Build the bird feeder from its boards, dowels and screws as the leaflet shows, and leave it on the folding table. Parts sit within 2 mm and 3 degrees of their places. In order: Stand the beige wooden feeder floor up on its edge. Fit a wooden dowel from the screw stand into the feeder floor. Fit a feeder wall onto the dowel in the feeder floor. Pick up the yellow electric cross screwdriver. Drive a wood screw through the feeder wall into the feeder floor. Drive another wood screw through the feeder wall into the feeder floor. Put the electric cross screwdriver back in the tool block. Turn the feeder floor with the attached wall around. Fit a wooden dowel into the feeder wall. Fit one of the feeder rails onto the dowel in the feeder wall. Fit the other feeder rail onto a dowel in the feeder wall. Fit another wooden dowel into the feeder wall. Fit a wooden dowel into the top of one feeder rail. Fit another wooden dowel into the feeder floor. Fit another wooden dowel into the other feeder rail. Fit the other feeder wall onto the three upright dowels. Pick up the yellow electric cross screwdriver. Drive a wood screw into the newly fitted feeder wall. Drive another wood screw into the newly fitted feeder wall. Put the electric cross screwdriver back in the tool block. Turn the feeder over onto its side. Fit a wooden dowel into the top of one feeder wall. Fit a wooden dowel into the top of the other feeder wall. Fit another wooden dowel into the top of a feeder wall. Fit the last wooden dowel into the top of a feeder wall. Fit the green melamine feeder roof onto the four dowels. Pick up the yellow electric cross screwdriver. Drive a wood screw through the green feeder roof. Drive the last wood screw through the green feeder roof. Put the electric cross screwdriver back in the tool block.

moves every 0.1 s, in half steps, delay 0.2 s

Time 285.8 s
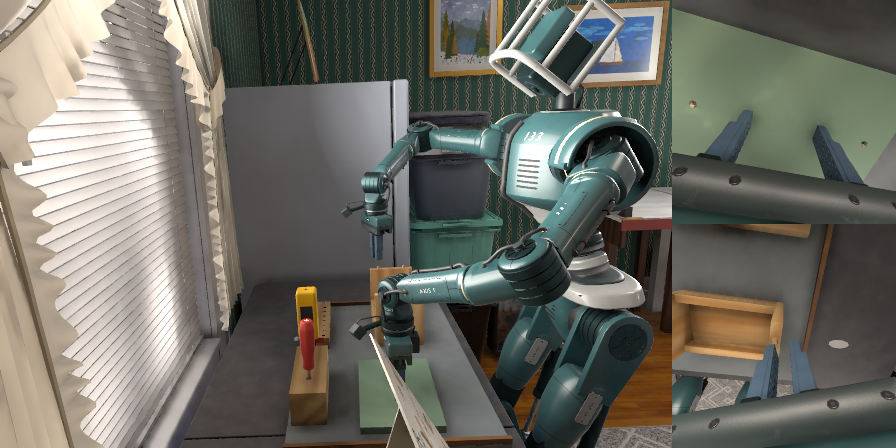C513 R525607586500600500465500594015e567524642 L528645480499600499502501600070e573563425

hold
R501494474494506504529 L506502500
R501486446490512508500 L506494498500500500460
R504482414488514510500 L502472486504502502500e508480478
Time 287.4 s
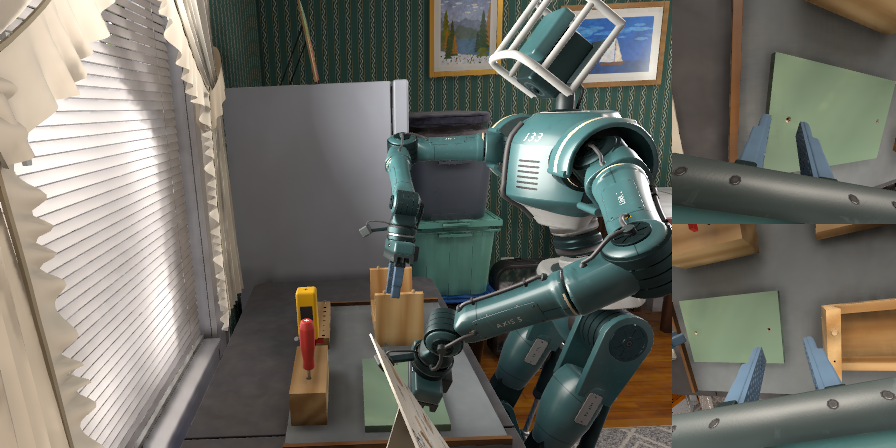C513 R529613516481596479490520598044e546534597 L529639452478590538515464592030e600552403

R501606462492508506500
R498592480492506506500
R498570490496504504500
R498538498498502502500
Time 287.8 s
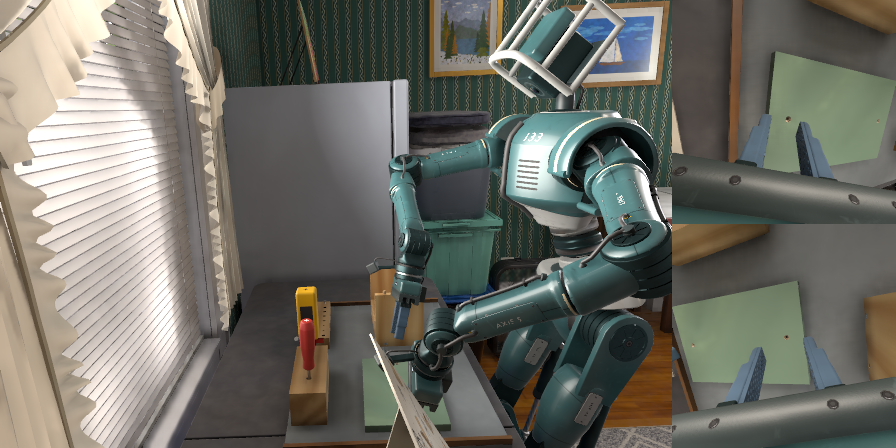C513 R530632506476594475495524597044e547545588 L529639452478590538515465592030e600552403

hold
hold
hold
hold
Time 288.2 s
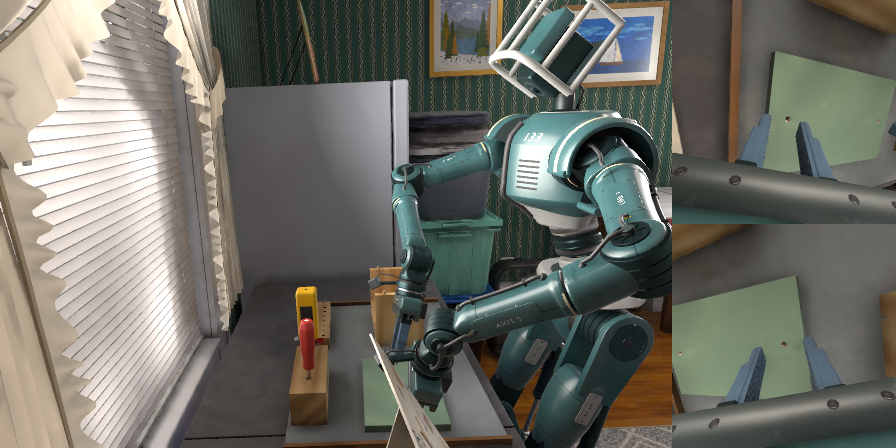C513 R530639506475593474496526597044e548552586 L529639452478590538515465592030e600552403

R500500500
R500506500 L502506500
R502516500 L502516500500498502500
R504526502500500502500 L502526500
R502532500 L500532500
R500526496 L500526504
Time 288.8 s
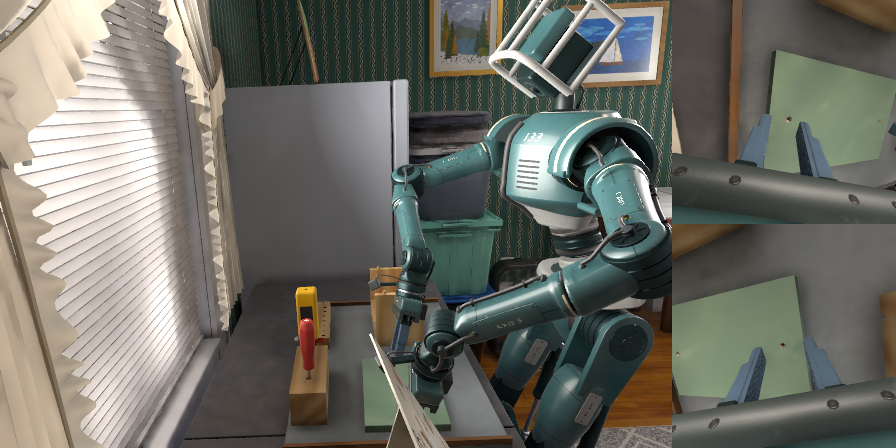C513 R530641506475593474496526597044e549554586 L529641452478590538514465592030e600553403

R500514488 L500514512
R500504484 L500504514
R500500486 L500500514
R500492486 L500494516
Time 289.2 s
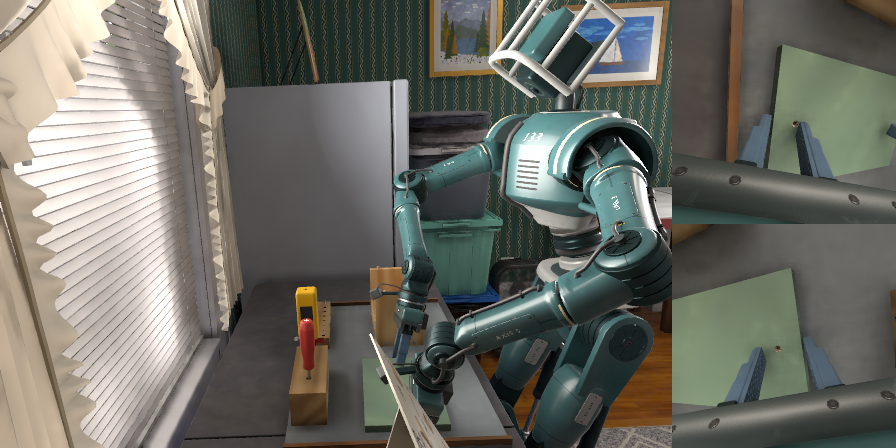C513 R530645505474593474496525597045e550556584 L529646453477590538514465593030e599555404

R500480486 L500480518
R502454490 L502456522e502478492
R504426500e486450522 L503430530e504468488
R504408512 L503412542
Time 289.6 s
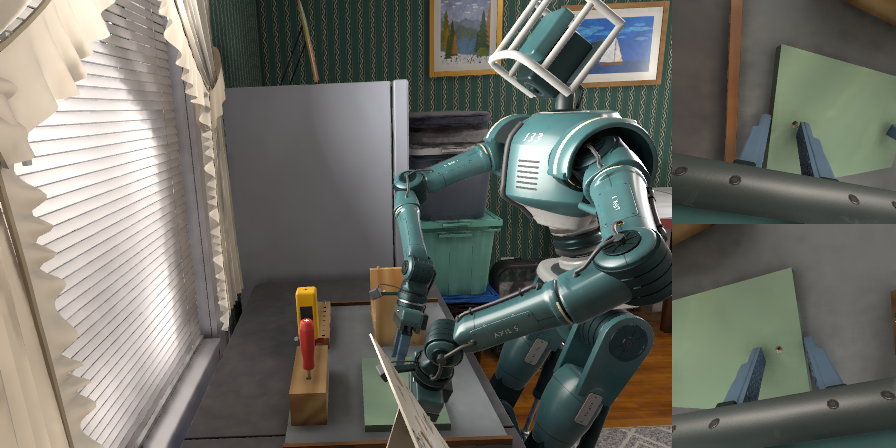C513 R530644505474594477497523597045e550555583 L529644453477590536514466593031e599554404

R503400524 L503402554
R505398532 L505398564
R507394536 L505396566
R507396540 L505400570
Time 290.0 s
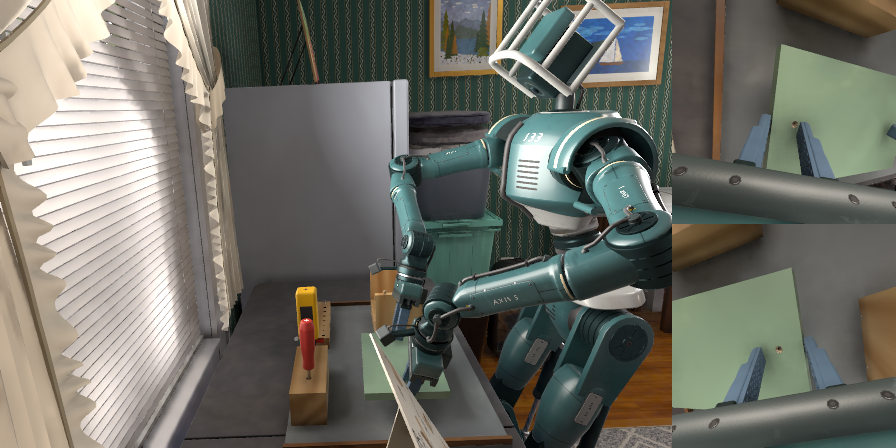C513 R530626511474594477497523597045e546540594 L529626459477591535513467593031e601546401

R507404546 L506408578
R507418560 L508420590506502500500
R506434574494496500500 L510436604
R508456586 L512458616506502500500e435510531
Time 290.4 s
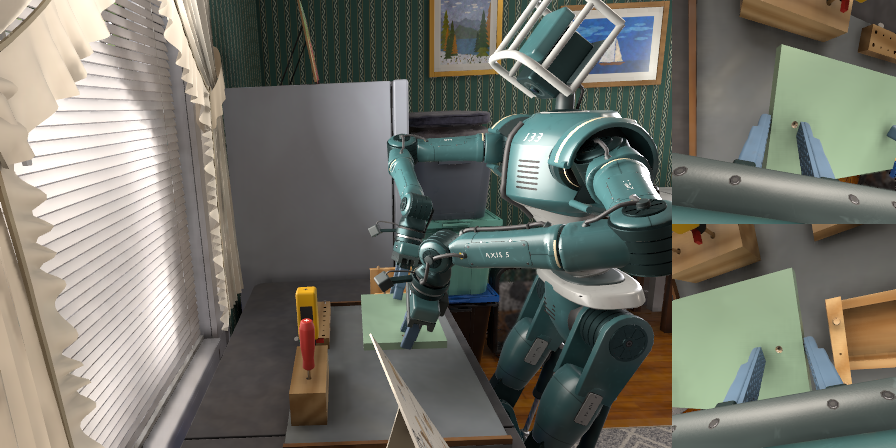C513 R531608521474594477497523597045e547530604 L530609469476591535513467594031e599544401

R508478592 L511478622
R510492596e556490599 L511492626506502500500
R510500596e564496597 L511500626
R510500594494496500500e572498594 L511502624
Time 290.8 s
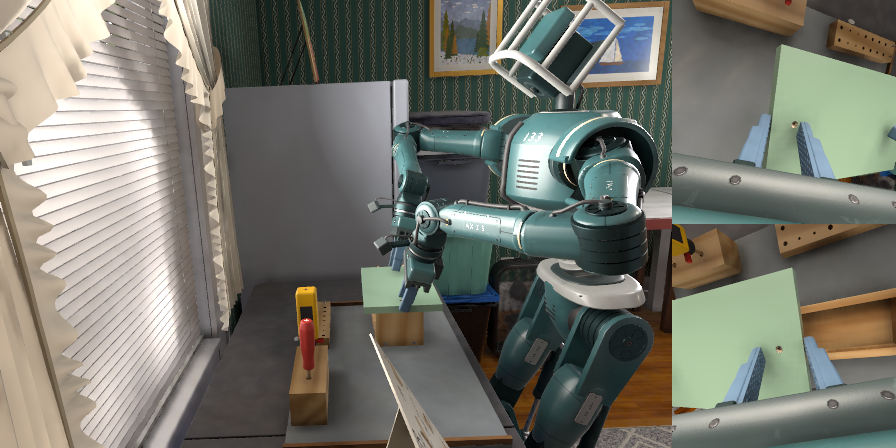C513 R532599541474594476496523597046e555524624 L531599488476591535512467594031e587546407

R510502596 L513502626
R510502594 L513502624
R510504592 L511502622508500500500
R508508574 L510508604
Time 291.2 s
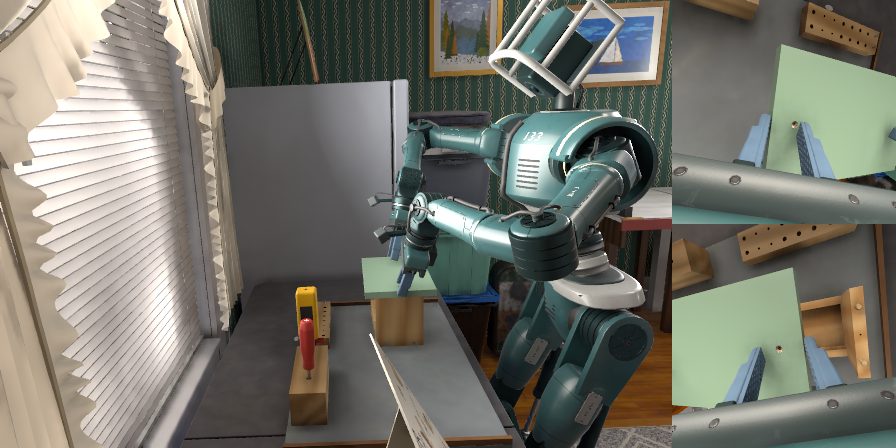C513 R534600567474594476495523597046e574524648 L534601514476591535512467594031e568553425

R507518548 L508518578
R506524520 L507522550
R502522500 L505520530
R500512488 L504512518
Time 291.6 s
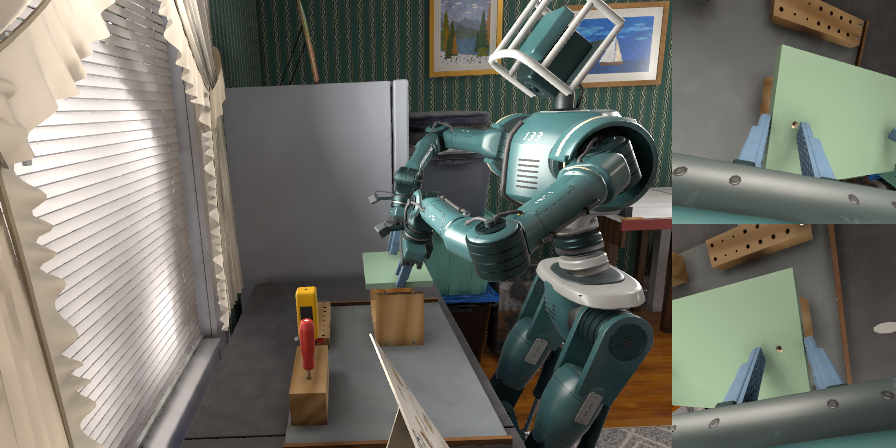C513 R535603582474594476495523597046e585526656 L535603530475590535510467594031e562557436

L504502514506502502500
L502496514
hold
hold
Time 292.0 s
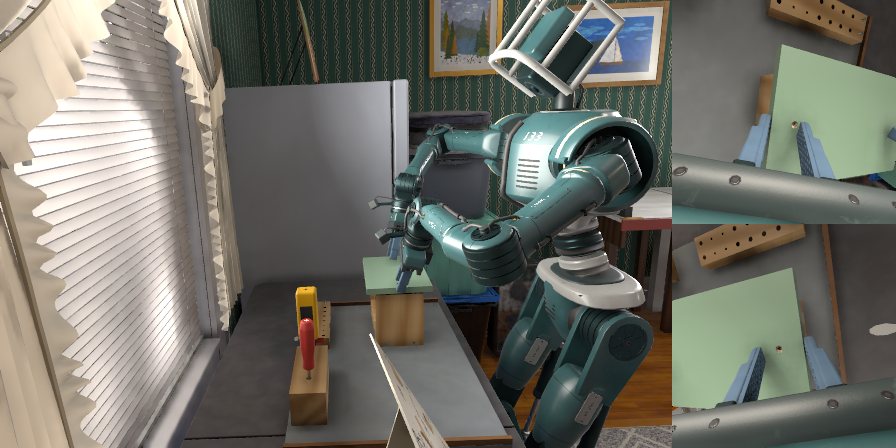C513 R535607584474594477495523597046e586528656 L535607532475590535510467594031e562560438

R502498484494496502500 L506496514506502502500
R502500484494494504500 L506498514506502504500
R502502484494496504500 L506500514
R502502484 L504500514
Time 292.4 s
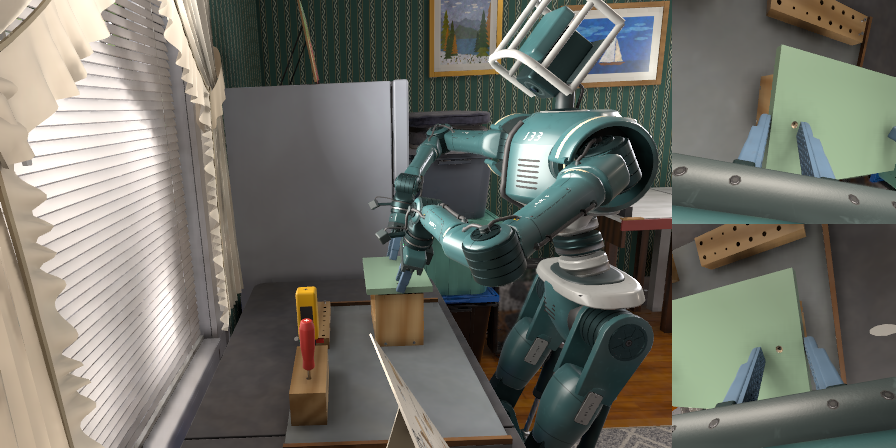C513 R535607584474594476494523597046e586528656 L536607532474590535511467594031e562560438

R502502486 L504500516
hold
R502498486 L502498516
R500498484 L500496514
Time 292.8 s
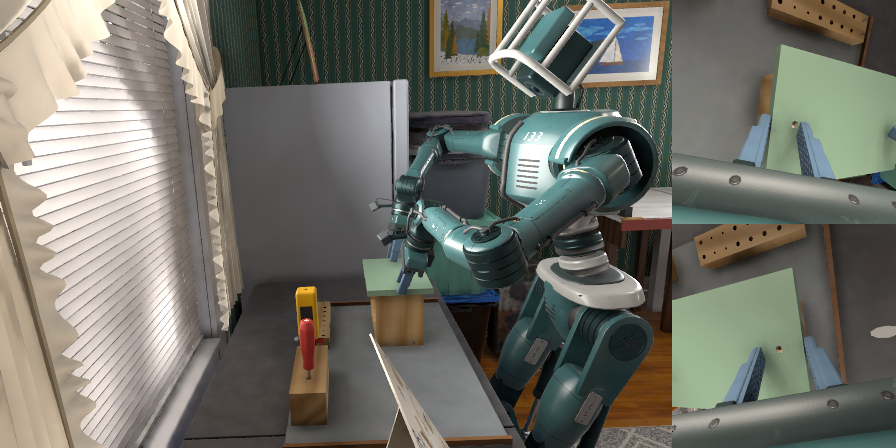C513 R535609584473593476494523597046e586529656 L536608532474590535511467594031e562560438

R502498482 L502496512
L502498510
R504498482 L504498512
R504500484
R504502484 L504502514
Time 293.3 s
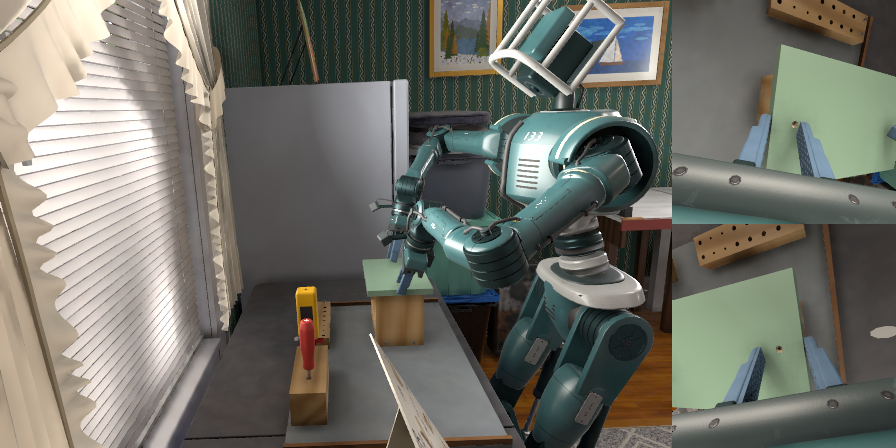C513 R535609584473593477494523597046e586529656 L536608532474590535511467594031e563561438

R502504484 L504504514
R502504484 L502506514
hold
hold
R502500486 L502500516
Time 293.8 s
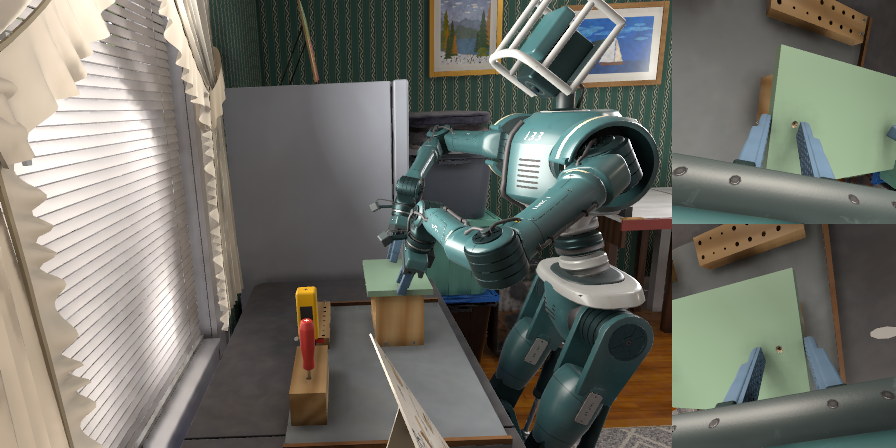C513 R535609584472593477494522597046e586529656 L536609532473590535511467594031e563561438

R502496488 L502496516
R500496486
L500496514
R498496482 L500496512
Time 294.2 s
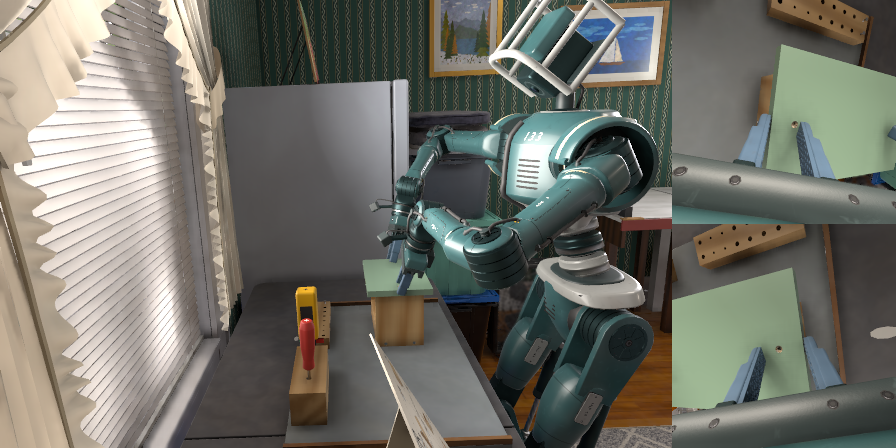C513 R535609584473593476494523597045e586529656 L536609532474590535511467594031e562561438

L500496510
R502496480 L502496510
L504496510
R506496482 L506496512e496496502
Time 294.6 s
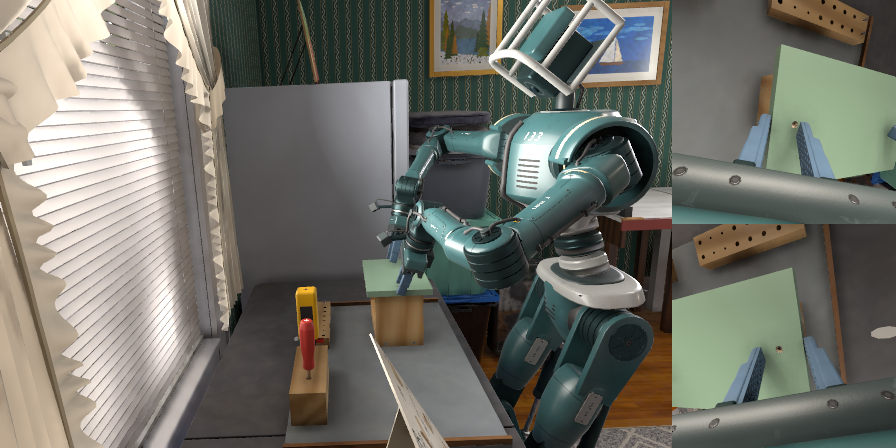C513 R535609584473593477494523597046e586529656 L536609531474590535511467594031e563561438

R506496484e500496500 L508496514
R506496488e502492502 L508496516
Re502494502 L506496518
R502500488 L502500518
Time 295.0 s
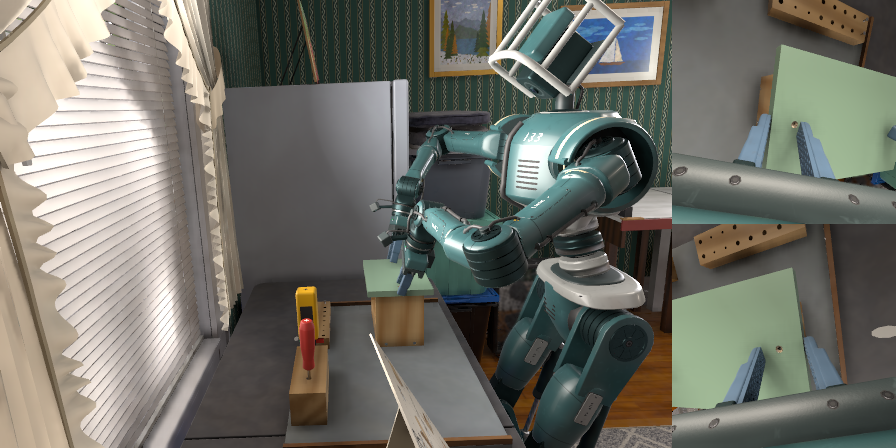C513 R536609584473593476494523597045e586528656 L536609531474590535511467594031e562560437

R500502486 L500502516
R498504486 L500502514506502500500
hold
hold
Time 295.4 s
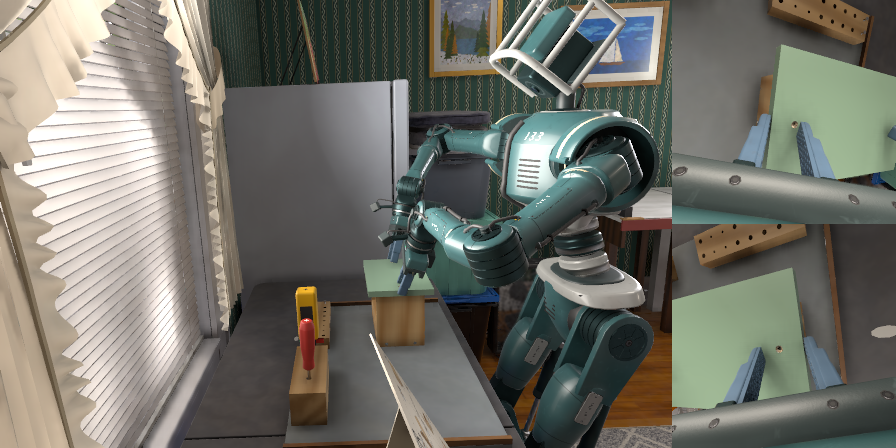C513 R536609584473593476494523597045e586528656 L536609531473590535511467594031e562560438

L500502516
R500502486
hold
R500498488 L500498518
R500494492 L500496522
R498494490 L498494520
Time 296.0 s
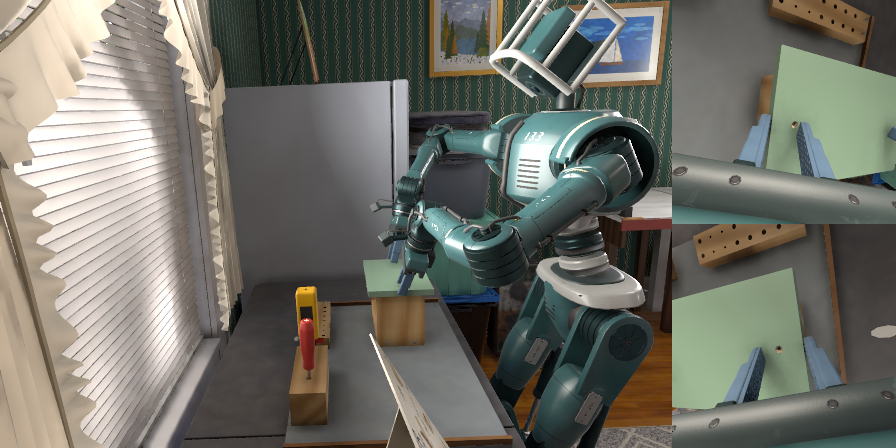C513 R536609584473593477494523597045e586528656 L536609531473590535511467594031e562560438

R496494486 L498494516
R496494482 L498494512
R496494480 L498494510
R500494478 L500494508
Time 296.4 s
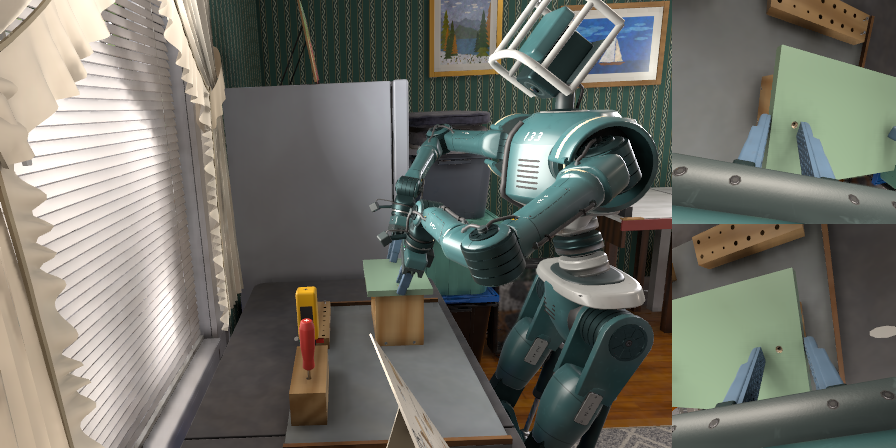C513 R535609584473593477494523597046e586528656 L535609532474590534511467594031e562560438

R502494478 L502494508
R504494480 L506494508
R506494480 L508494510
R506494484 L510494512
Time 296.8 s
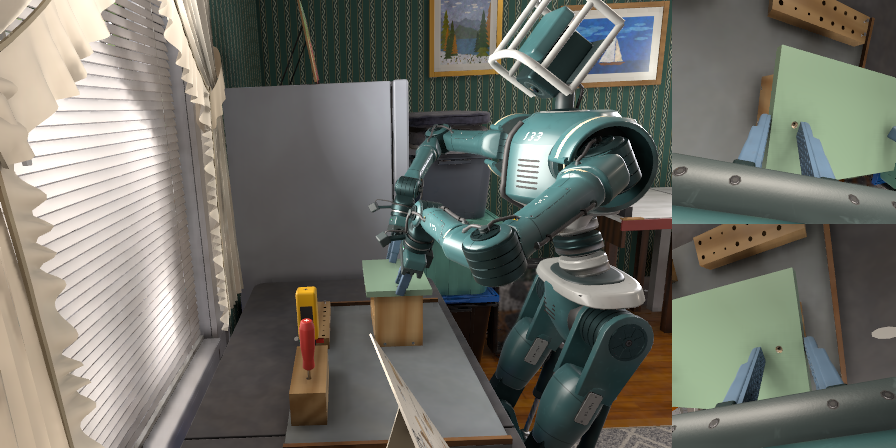C513 R535609583473593477494523597046e585528656 L535609531474590535511467594031e562560437

R508494486 L508494516
R506494488 L508494518
R506494490 L506494520
R502494490 L504494520
